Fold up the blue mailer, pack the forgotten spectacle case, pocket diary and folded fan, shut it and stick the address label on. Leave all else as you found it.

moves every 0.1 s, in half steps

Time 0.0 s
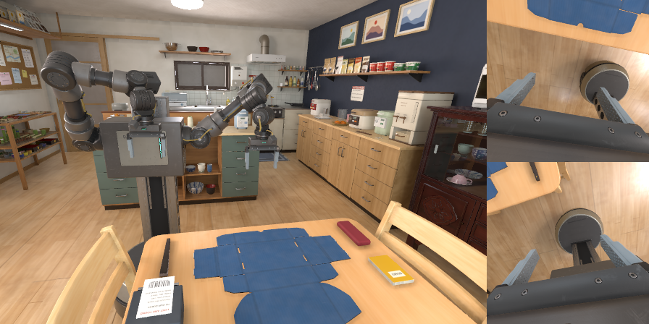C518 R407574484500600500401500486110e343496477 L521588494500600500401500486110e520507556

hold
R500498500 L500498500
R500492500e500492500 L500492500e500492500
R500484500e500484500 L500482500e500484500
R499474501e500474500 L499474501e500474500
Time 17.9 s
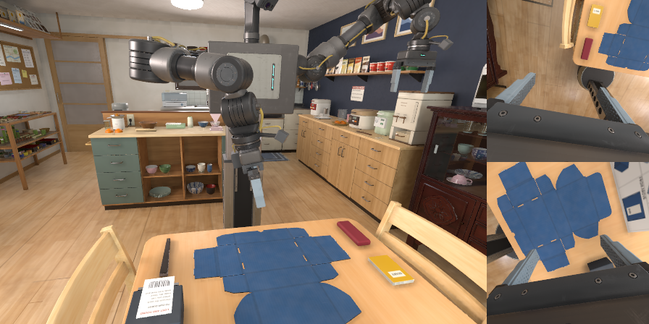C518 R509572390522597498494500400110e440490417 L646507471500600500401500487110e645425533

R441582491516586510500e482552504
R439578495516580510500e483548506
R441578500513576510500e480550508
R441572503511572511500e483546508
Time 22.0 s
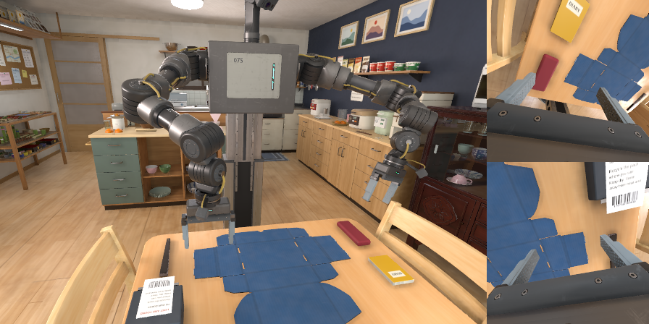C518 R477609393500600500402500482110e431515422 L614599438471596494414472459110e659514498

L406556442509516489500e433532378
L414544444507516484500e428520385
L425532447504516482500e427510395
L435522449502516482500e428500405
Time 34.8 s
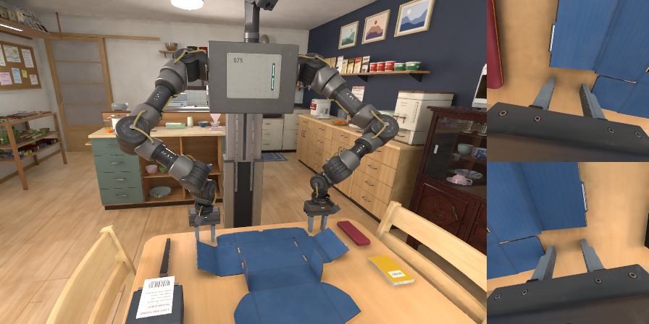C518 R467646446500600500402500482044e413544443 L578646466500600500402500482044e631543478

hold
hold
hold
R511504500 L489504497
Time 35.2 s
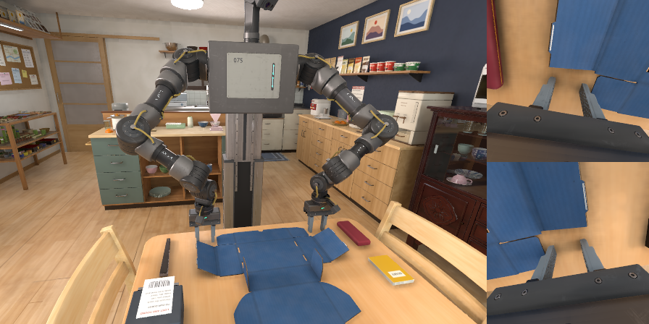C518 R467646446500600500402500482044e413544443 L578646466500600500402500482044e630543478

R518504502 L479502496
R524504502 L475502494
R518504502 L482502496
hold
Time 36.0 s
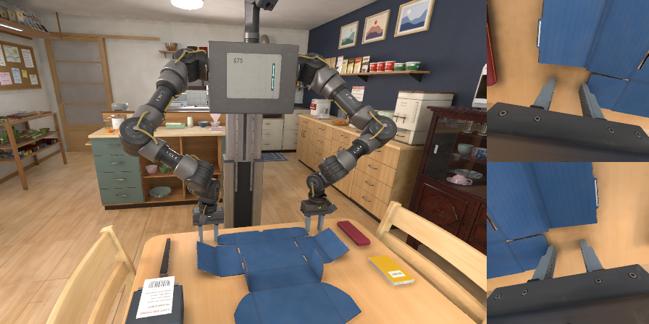C518 R470644446499600500402499482042e416545442 L575644465501600500402501482042e628544476

R514462503 L486462497
R521454504 L479456496
R530454504e518482479 L470452493
R540458506e530486479 L460456491
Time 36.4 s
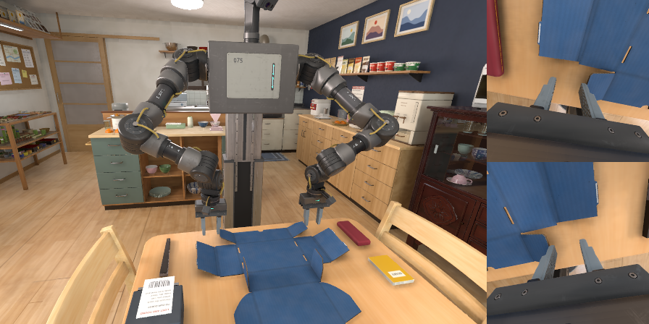C518 R473636447499600500402499482042e417542439 L571636465501600500402501482042e628542473

R547464507e537490480 L453464490
R551474509e542498486 L449476488
R551484509e544502487 L451484490
R537492506 L468492493
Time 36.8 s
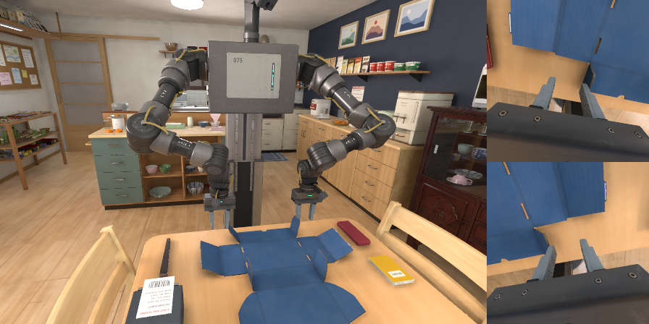C518 R482631448500600500402500482044e424541436 L563631463500600500402500482044e621541467

R517496503
R483506497 L518506504
R453520493 L547518510
R425538487 L573538515e561494547
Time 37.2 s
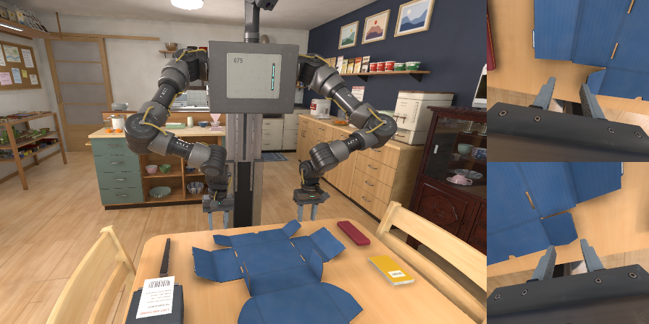C518 R477633448500600500402500482044e423541437 L567633464500600500402500482044e623541469

R419550487 L579550515
R449552491 L551554512
R493544499 L508542503
R528510503499494499500 L475508494500506500500
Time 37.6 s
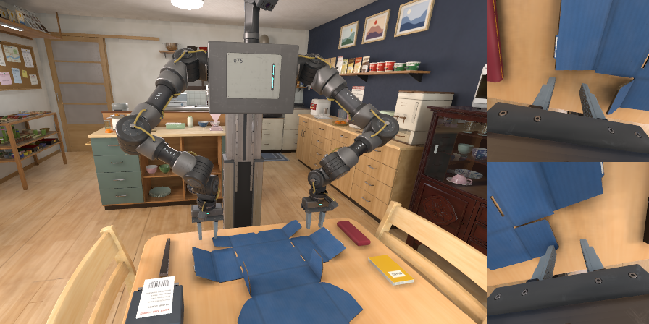C518 R470642446500600500402500481044e414544441 L574642466500600500402500483044e630543476

R540474506499488499500 L462474487500512500500
R552450505500484500500e548480469 L448450484500518500500
R564448507500482500500 L435450483500518500500
R575462507500482500500 L427462483500518500500
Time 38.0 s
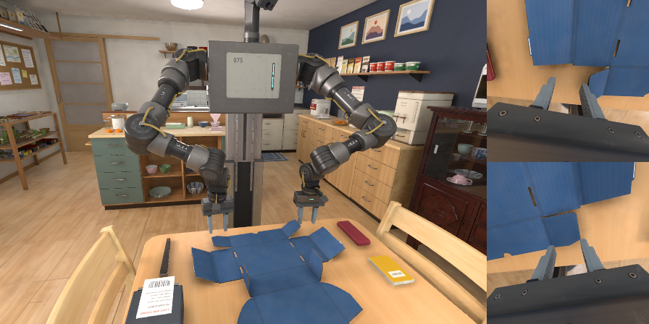C518 R480634448501600500404501471044e422542437 L564633463500600500400500494044e623542469

R579480512500482500500 L424482483500516500500
R576504512501486501500 L425504484500514500500e427510460
R571520512500488500500 L431520484500512500500
R557536509 L443534488
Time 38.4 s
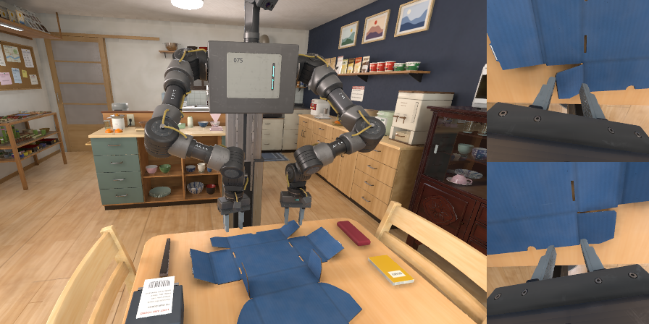C518 R495635450501600500407501462044e437543436 L550635459500600500400500503044e610543461

R545544509 L455544491
R528544506 L470544496
R518536504 L482538496
R508524500e516506504 L492526500
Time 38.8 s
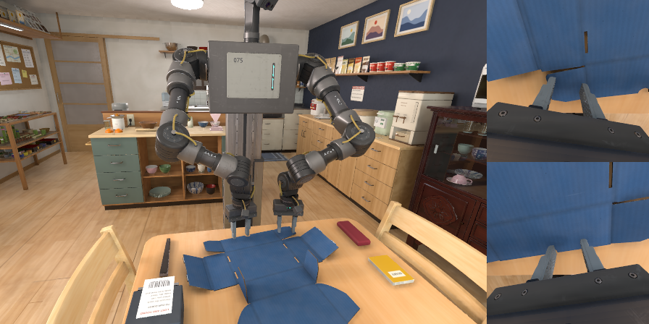C518 R500643450501600500408501462044e444548439 L545643458500600500400500503044e602548462

R503510500500498500500e510498499 L499510499500502500500
R492474494500486500500 L508474500500514500500
R480440491500474500500 L520440497500526500500
R466426486500470500500 L534426500500528500500
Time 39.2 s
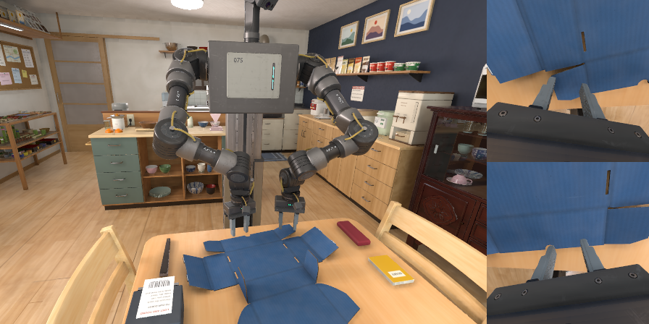C518 R498636449501600500412501452044e443545437 L547636458500600500401500514044e603546461

R456436487500476500500 L545436503500524500500e548452483
R449444486500478500500 L554442506500522500500
R452448488500480500500e459450470 L552446505500520500500e550448488
R468464493 L534464503500514500500e530462490
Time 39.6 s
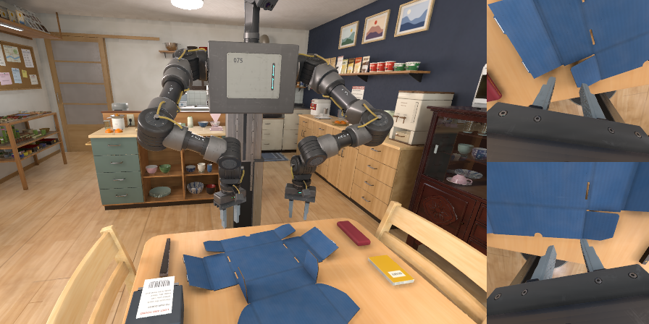C518 R489626447501600500420501440044e435537431 L556625459500600499404500528044e613537458

R486484497501494501500
hold
hold
hold
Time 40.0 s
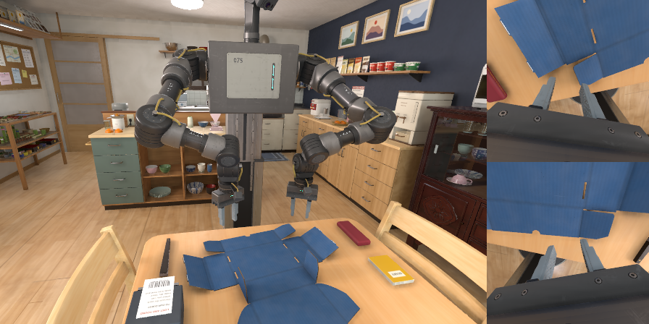C518 R488625447501600500421501439044e434534430 L557624459500600500404500529044e615534457

R468504481500510500500 L508508511501484499500
R434508464500520500500 L515514521501468499500
R413510451500526500500 L517522526500460500500
R413510451500526500500 L511524523500458500500
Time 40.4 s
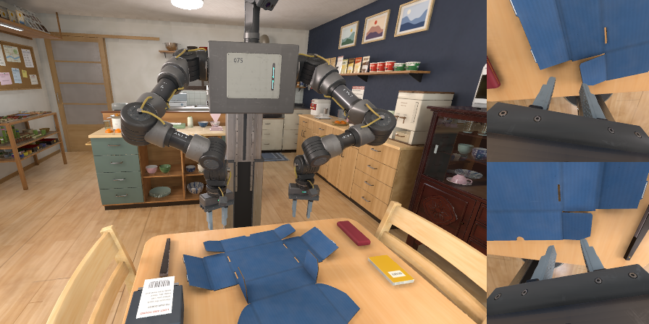C518 R477626440500600500414501449044e423533431 L559627463500600500400500510044e617537460

R413510451500524500500e416480515 L511530520500458500500
R417514453500524500500e425480518 L510532516500458500500
R427530457500522500500 L507536510500460500500
R439552464500520500500 L503540506500460500500
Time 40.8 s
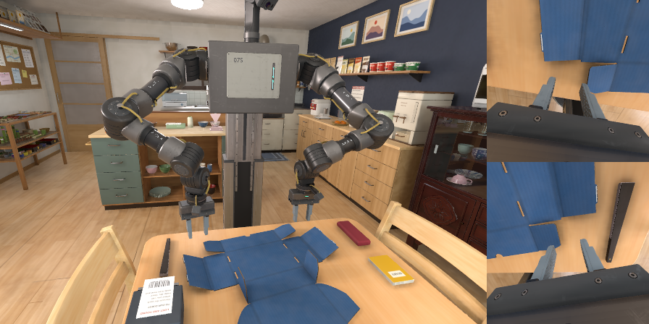C518 R461630431500600501407501463044e409530435 L561634465500600500402500482044e619541466

R463576480500512500500 L500552503499466501500
R487584493 L497560500497474500500
R508560503 L493546499
R514528506 L487522496500494500500
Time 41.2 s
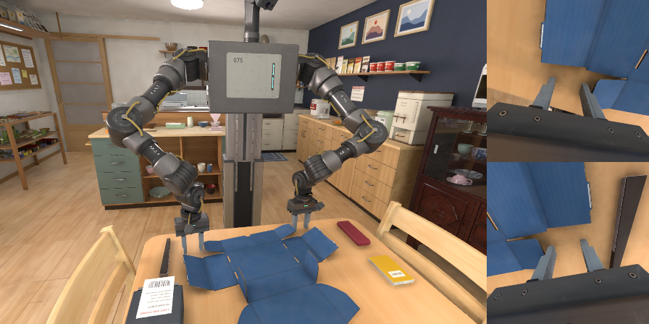C518 R459644430500600501406501467044e409537439 L560643465500600500405500467044e617547470

R518498504 L484496496e487498487
R516486507 L486486497500500500500
R518476507 L484476496
R523470509e507486487 L480472491e489502494
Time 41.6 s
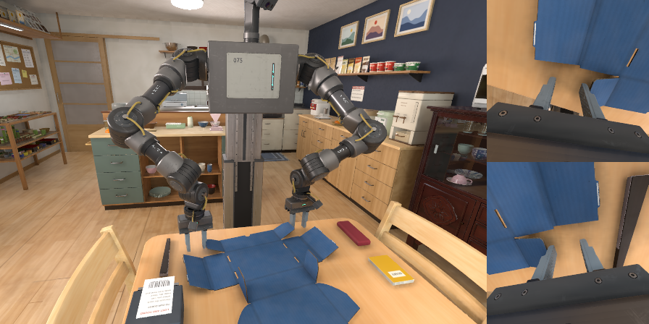C518 R462641431500600500406500466043e411537438 L558640464500600500406500467043e615547468

R525470509e511486486 L475470491e487522513
R528472509 L475474491e484540530
R530480513500502500500 L484480493500502500500e489532525
R532486519500504500500 L496486493500506500500
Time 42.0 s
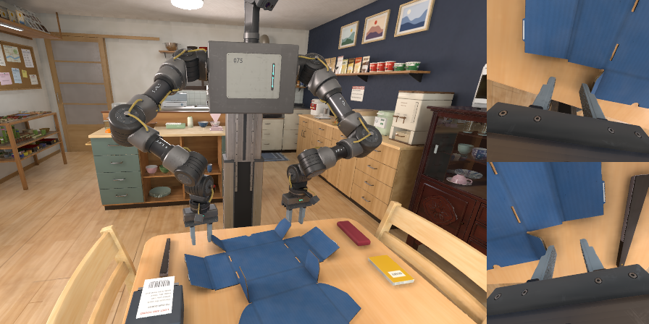C518 R466636433500600500406500467043e413535436 L554636463500600500405500468044e613552472

R531492526500508500500 L510490493500508500500
R532494533500510500500 L523494494500510500500
R537494537500512500500 L533496493500512500500
R539494540500514500500 L537496495500514500500
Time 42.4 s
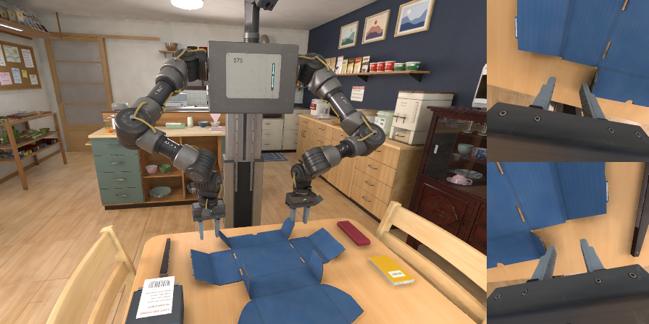C518 R473635439500600500403500474044e417537436 L559634461500600500403500474044e616550472

R538496538500514500500 L538496493500514500500
R535498536500514500500 L535496493500514500500
R527498527500510500500 L528498494500512500500
R521498521500508500500 L520498497500508500500
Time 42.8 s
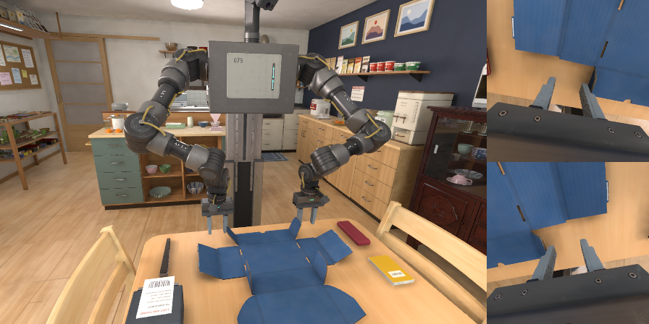C518 R479634445500600500402500482044e422541436 L565634460500600500401500483044e622548474

R513498513 L510498499500504500500
hold
hold
L500500500
hold
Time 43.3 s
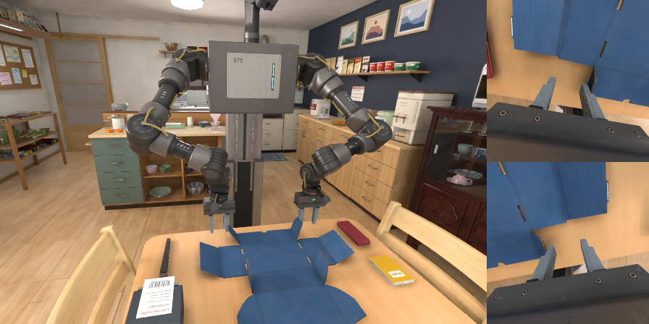C518 R480634446500600500401500483044e424542437 L566634460500600500401500484044e623547474

R507496501 L497500500
R520490503 L492498497
R534486506e534496489 L483498497
R542488506e542496489 L477496494
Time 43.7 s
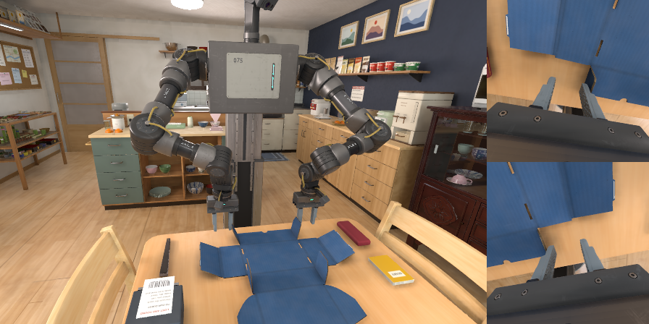C518 R484632447500600500401500483044e427541436 L564633460500600500401500484044e622547474

R547494507 L470496496e475500477
R551500509 L466498494e469492466
R552508510 L458504494e461496466
R554518509 L452512491e453504473
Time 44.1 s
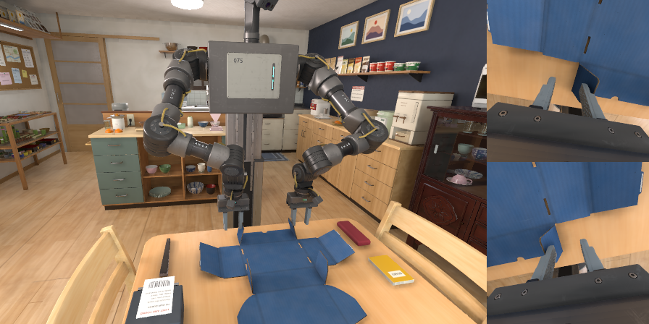C518 R494633448500600500401500483044e437542435 L557634459500600500401500484044e616547468

R551530509500498500500 L449524491500504500500
R547540507500492500500 L451534490500510500500
R537542503500486500500 L462538490500514500500
R525540500500480497500 L475538491500518500500
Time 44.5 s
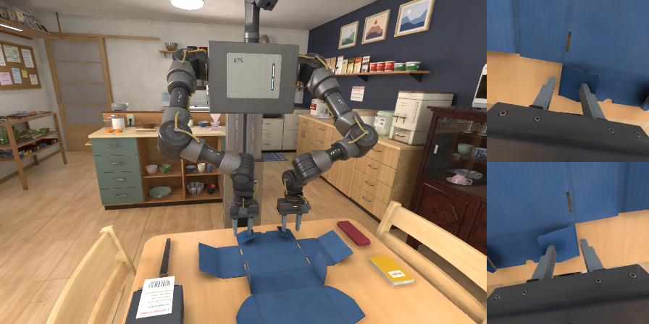C518 R502640449500600500403500477044e446546437 L548640457500600500400500490044e606550466

R513530499500480497500 L489530494500518500500
R506520497500482500500 L496520496499518501500
R497494494500478500500 L504492496499522501500
R487456490500470500500 L514456497500530500500
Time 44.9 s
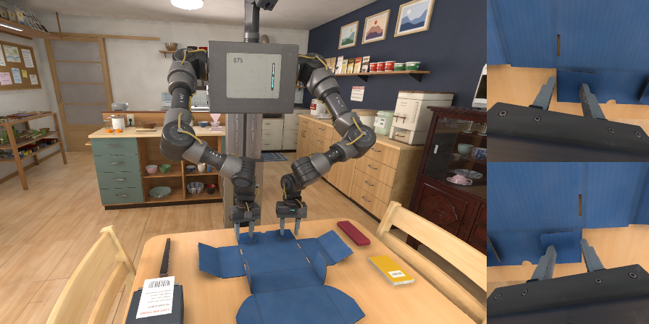C518 R503642449500600500407501464044e448547438 L548642456500600499400500504044e605551466

R473432487500466500500e475452463 L528432497500534500500
R460430486500472500500e463448463 L541430499500530500500e545448478
R452440488500478500500 L549438502500524500500e548438475
R448442487500480500500 L554442503501522499500e550434476
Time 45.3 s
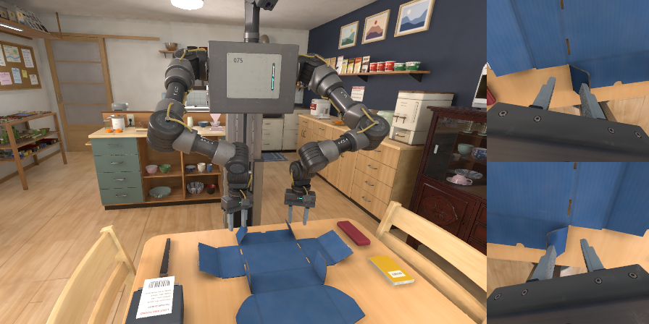C518 R495629446501600500415501447044e442538432 L556629456500600499403500524044e612541461

R458454488500482500500 L544454504501516499500e538444482
R476476493 L525476503e521468490
hold
R499500501
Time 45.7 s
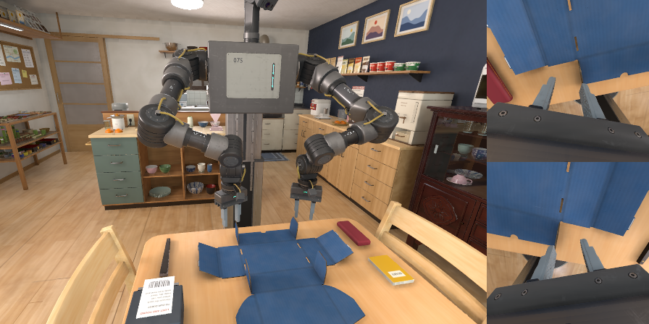C518 R491625445501600500419501442044e436533429 L560625456500600500404500529044e617534459

L500500500500500500500
hold
R500500500
R501500501500498500500 L497498497500502500540
R504498504500486500500 L483492483497516503540
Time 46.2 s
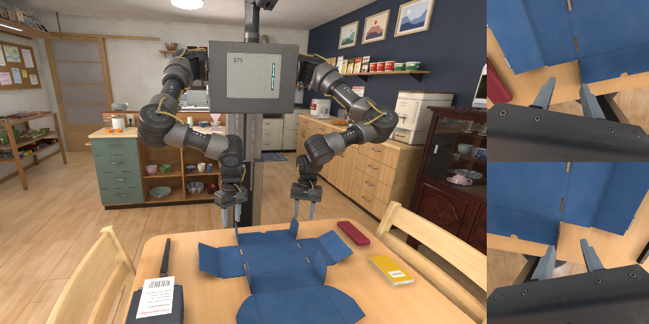C518 R491624445501600500419501442044e436533429 L560624456500600500404500529044e617534459

R507498507500470500540 L468486464494530508540
R507496510500460500540 L456486453491538511540
R508496511500458500540 L455490452490540510529
R508496511500460500540 L455494455490540510500
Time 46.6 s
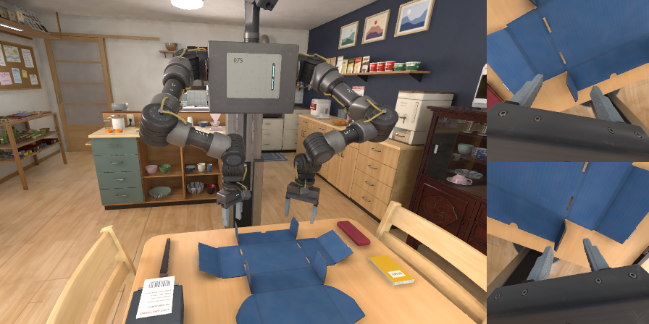C518 R493624447501600500434501425060e438533429 L553622449494600496413497550092e615533456

R508498511500460500529 L455498452490540510500
R508500511500460500500 L455502452491538511500
R510500510500460500500 L454506453491538511500
R508504509500460500500 L456508453490540510500e477494486
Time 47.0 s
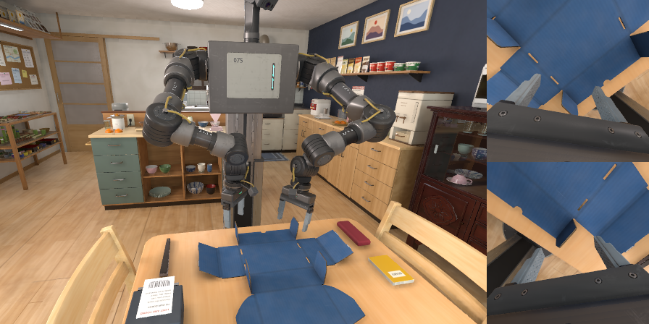C518 R494624449501600500457501410089e441532428 L544623439485599493430495571092e611532454

R507508507500460500500 L455510455490540510500
R504512507500460500500e517496497 L454512456490540510500
R501512504500460500500 L451516462491540511500
R501512501500458500500 L448520467490540510500
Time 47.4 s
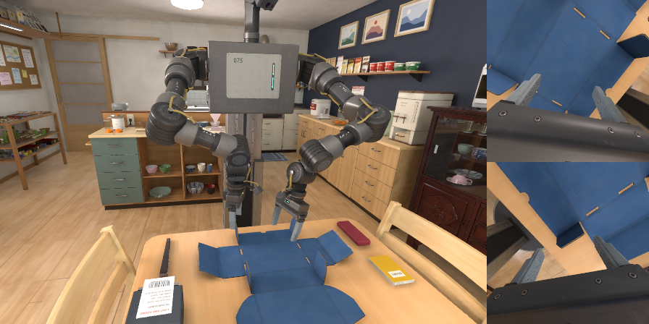C518 R495626450500600500483500402089e444531428 L535625431477597492452496587092e606532451

R501514501500460500500 L448526473490538510500
R501514501500460500500 L449534483490538510500
R499520501500462500500 L452542488491538511500
R499544501500472500500 L456562493493528507500
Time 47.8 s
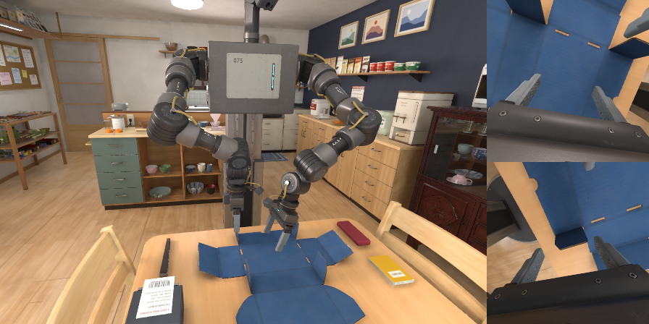C518 R495629450500600501510501400089e445532428 L525631427468595494476499597092e598535450

R500568500500484500500 L462578493496516504500e438538508
R499558501 L475566497499506501500
L489540497
L500520500
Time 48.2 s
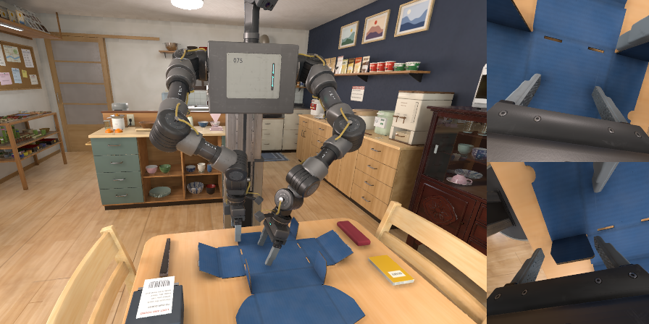C518 R495638450500600501517501401089e446537431 L520643426466594495484500599092e589541452

L503516503
L501516501
R500500497 L501522501
R500504489 L501524501
